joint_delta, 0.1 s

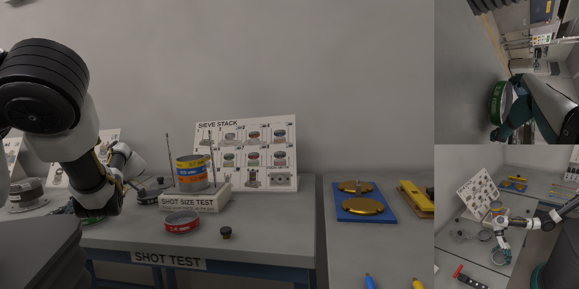R joints 44 -8 63 52 -103 -134, 565 19 25, 38 54 -75, -76 64 7, 96, tips 15 -20 118, 21 114 120, 3 114 121, -13 115 117, -29 112 97. Torso joints 335. Base. Camera -370 -375 367, 98 -6 -17, -8 -99 -11

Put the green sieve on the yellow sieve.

R500500496498503497500t500500500i500500500m500500500r500500500l500500500
